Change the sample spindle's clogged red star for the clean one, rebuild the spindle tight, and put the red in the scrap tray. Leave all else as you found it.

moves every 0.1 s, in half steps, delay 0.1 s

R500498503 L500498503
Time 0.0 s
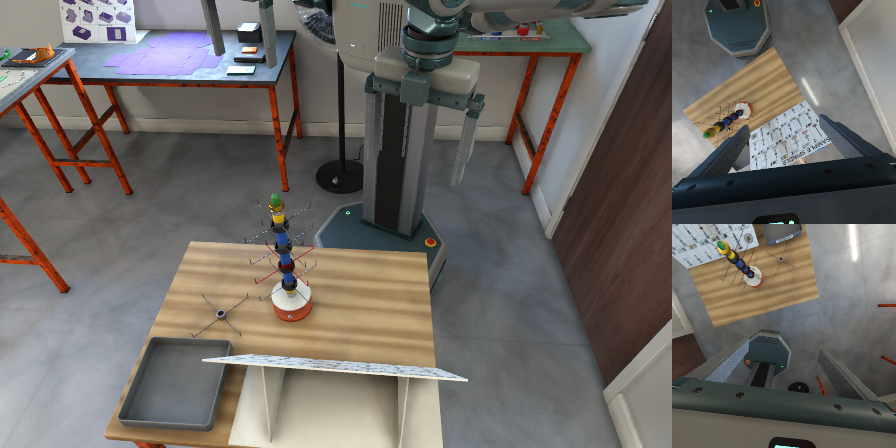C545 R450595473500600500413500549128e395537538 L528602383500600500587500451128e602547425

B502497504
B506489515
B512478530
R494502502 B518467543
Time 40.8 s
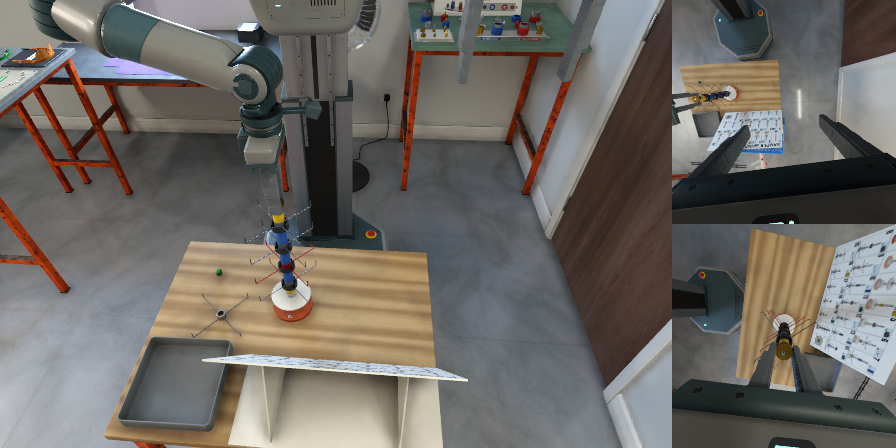C545 R468639404500600500500500400029e391552435 L559567388500600500600500499128e604512460

R498498501500384500500
R498498501499366498500e503500498
R498498501499362498500
R498498501499360498500
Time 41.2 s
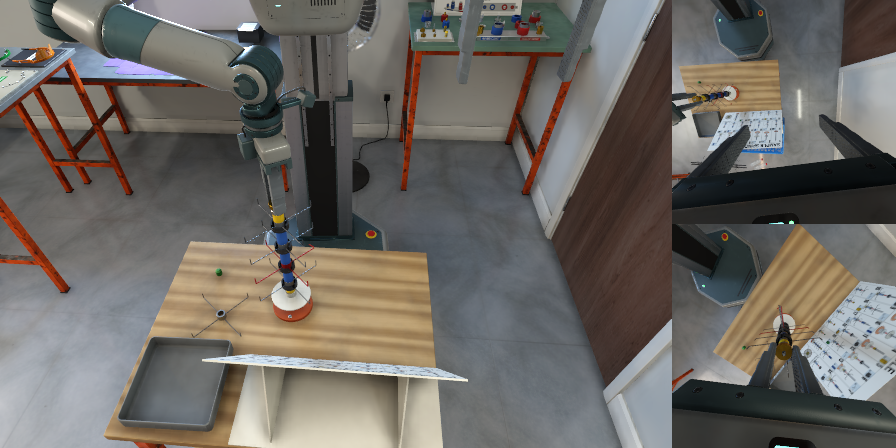C545 R468639404500600500567500425029e391552435 L559567388500600500600500499128e604511460

R498498501499360498500
R500498500499360498500
R500498500499360498500
R500498500497360500500e503500498
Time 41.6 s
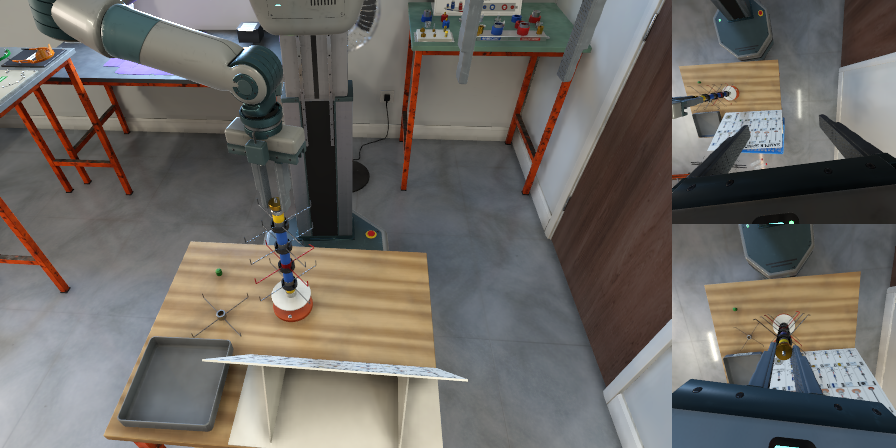C545 R468639404500600501600500499028e391552435 L559567388500600500600500499128e604511460

R500498500497360500500
R500498500499360498500
R500498500500360500500
R500498500500360500500
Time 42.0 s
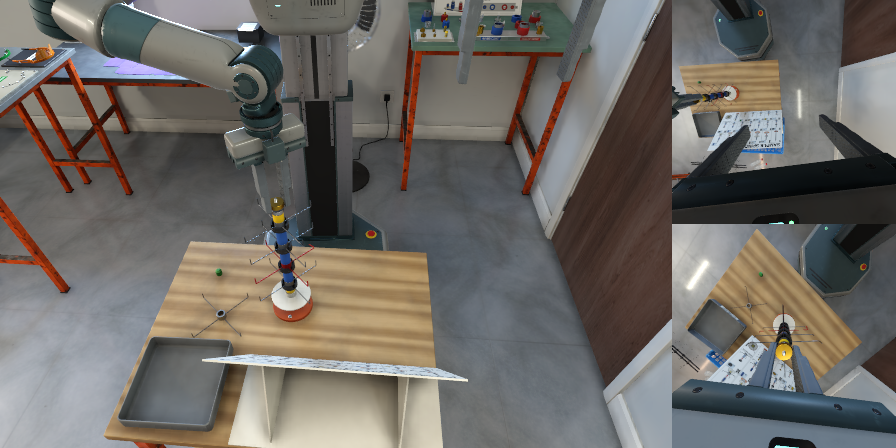C545 R468639404500600500575500566028e391552435 L559567388500600500600500499128e604512460

R500498500499360498500e503500498
R500498500499362498500
R500498500499362498500
R500498500500360500500
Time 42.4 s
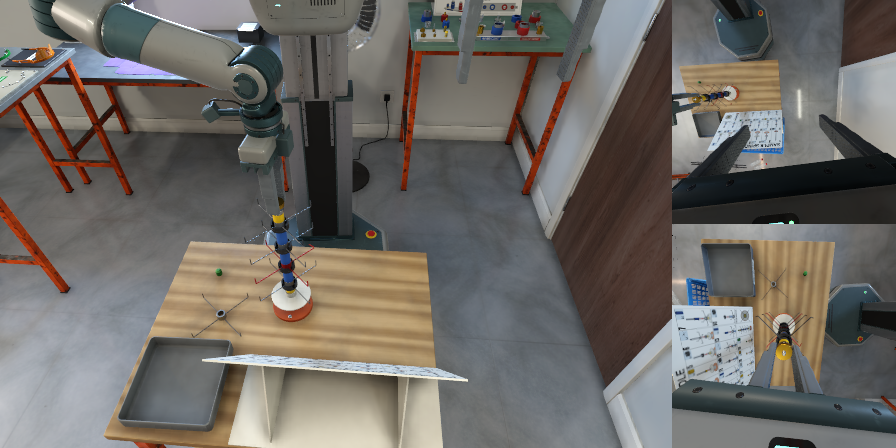C545 R468639404500600500501500600028e391552435 L559567388500600500600500499128e604512460

R500498500500360500500
R500498500500360500500e506502498
R500498500500360500500
R500498500500360500500
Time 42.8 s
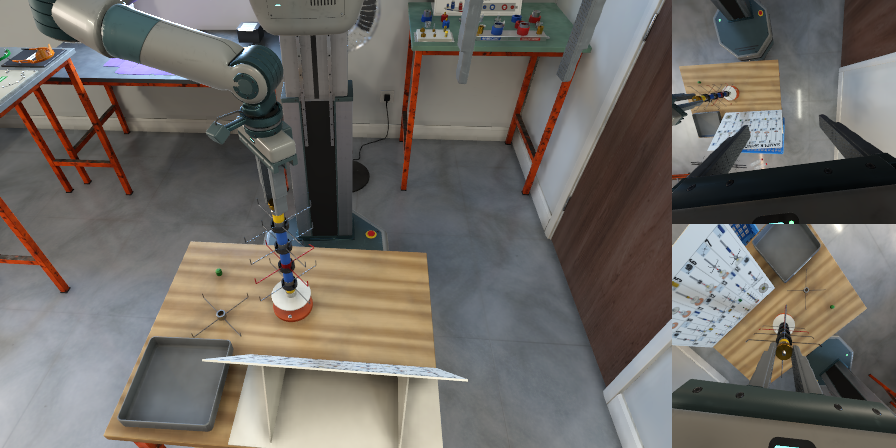C545 R468639404500600500427500568028e391552435 L559567388500600500600500499128e604512460

R500498500500360500500
R498498501500360500500e503500498
R498498501500360500500
R498498501500360500500
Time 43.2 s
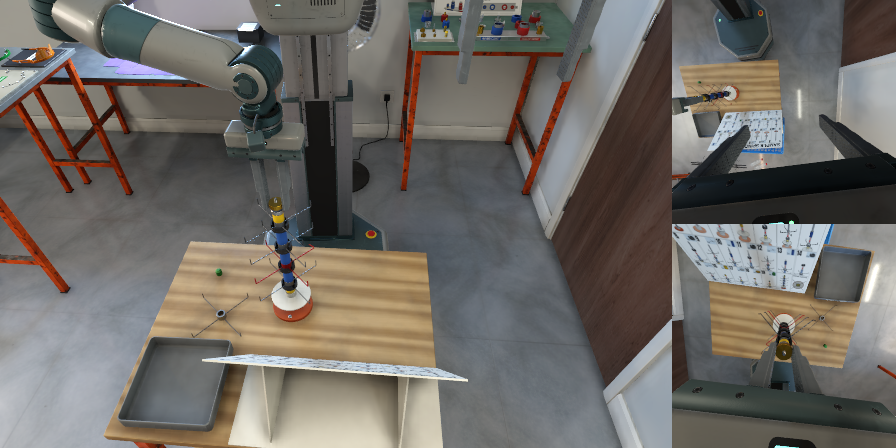C545 R468639404500600500402500481028e391552435 L559567388500600500600500499128e604511460

R498498501499362498500
R498498501499362498500
R498498501499394498500
R498498501500438500500e503498498
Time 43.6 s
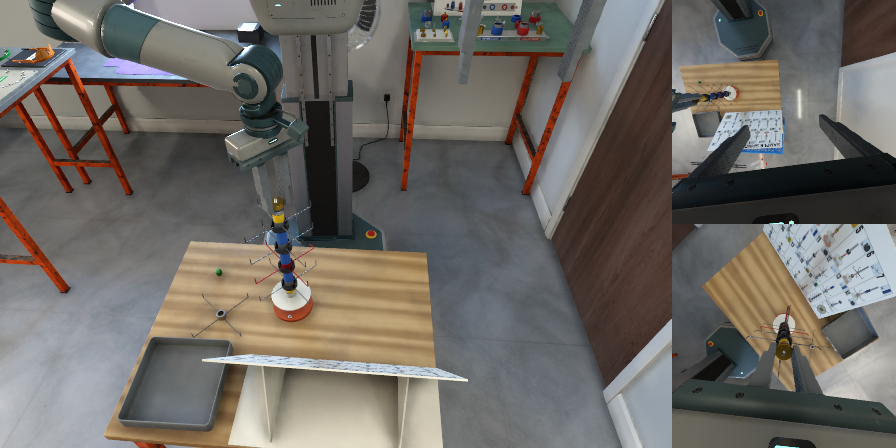C545 R468639404500600500438500421028e390552435 L559567388500600500600500499128e604512460

hold
hold
hold
hold
